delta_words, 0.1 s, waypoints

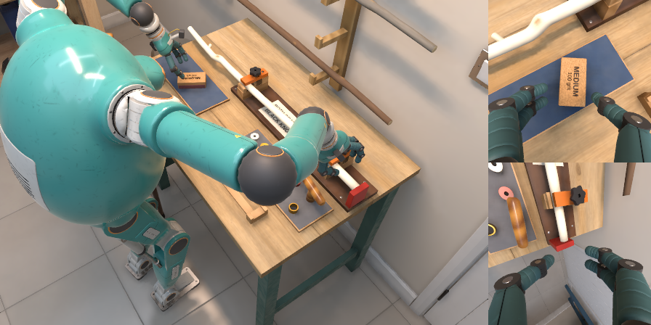R 257 912 681, 48 86 17, 76 -50 41, 46, tips 0 -32 145, 12 31 147, -12 31 146. L -221 1025 1189, 42 91 2, 4 0 -100, 66, tips 0 42 145, 12 -40 146, -12 -41 147. Base. Camera 1849, 0 80 60, 100 0 0

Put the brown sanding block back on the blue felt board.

R down 1 open 1t500499500i500499500m500500500 L left 48 up 19 away 12 tipaway 0 open 1t500501500i500500500m500499500 B500500500
